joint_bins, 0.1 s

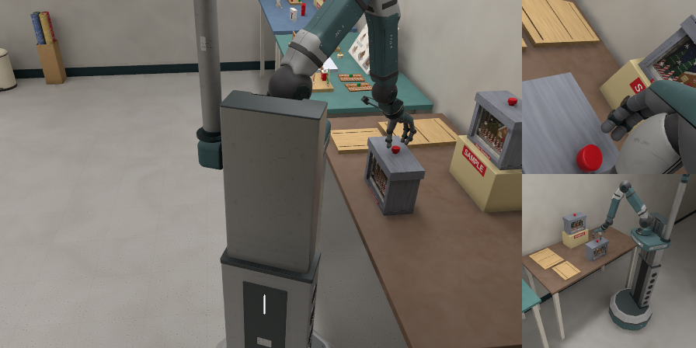R joints 43 35 133 -23 1, 396 -294 223, -1 2 -100, 72 -69 -2, 51, tips 15 13 125, 21 79 125, 4 80 125. Torso joints 880. Base. Camera -1040 -270 974, 80 25 -54, 30 -95 0

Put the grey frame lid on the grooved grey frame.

128 115 129 139 128 136 128 128 128 128 128 128 128 128 128 128 128 128 128
